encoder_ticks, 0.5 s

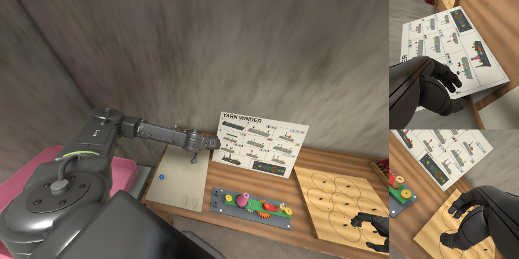R joints 25 100 -51 122 81 -26 4, 403 -370 213, 1 0 -100, 90 43 1, 33, tips 12 16 104, 20 62 105, 5 62 105, -9 34 55, -18 33 50. L joints 66 55 -95 118 19 -47 18, 513 160 165, 49 30 -82, -50 87 2, 18, tips 13 -24 105, 20 -55 106, 5 -55 105, -8 -34 56, -18 -33 50. Torso joints 807. Base. Camera 123 38 699, 61 34 -72, 49 -87 0
2336,3183,1465,3438,2966,1749,2099,33,12,16,104,20,62,105,5,62,105,-9,34,55,-18,33,50,2797,2671,970,3391,2270,1513,2254,18,13,-24,105,20,-55,106,5,-55,105,-8,-34,56,-18,-33,50,807,0,0,2048

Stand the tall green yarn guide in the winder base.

2337,3183,1465,3437,2965,1747,2099,34,12,17,104,20,62,105,5,62,105,-9,34,55,-18,33,50,2741,2847,990,3262,2133,1839,2170,19,13,-24,105,20,-55,106,5,-55,105,-8,-34,56,-17,-33,50,807,0,0,2048
